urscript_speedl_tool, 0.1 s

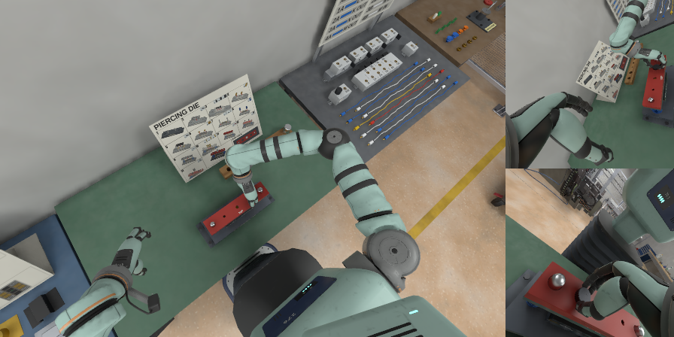R 58 857 215, 0 100 0, 39 0 -92, 20, tips 12 23 104, 20 56 105, 5 56 105. L -210 615 13, 0 100 0, 12 0 -99, 66, tips 12 0 104, 20 -79 105, 5 -79 105. Base. Camera 1844, 8 93 36, 100 -8 0

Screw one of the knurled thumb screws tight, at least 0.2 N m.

speedl(in_tool([-0.002, -0.007, 0.001, 0.01, -0.03, 0.35]), a=5) # right
rq_move(241) # right
set_thumb([0.000, 0.000, 0.000]) # right
set_index([0.000, 0.000, 0.000]) # right
set_middle([0.001, -0.012, 0.002]) # right
speedl(in_tool([0.000, 0.000, 0.000, 0.00, 0.00, 0.00]), a=5) # left
rq_move(47) # left
set_thumb([0.000, 0.000, 0.000]) # left
set_index([0.000, 0.000, 0.000]) # left
set_middle([0.000, 0.000, 0.000]) # left
set_base([0.000, 0.000, 0.00])
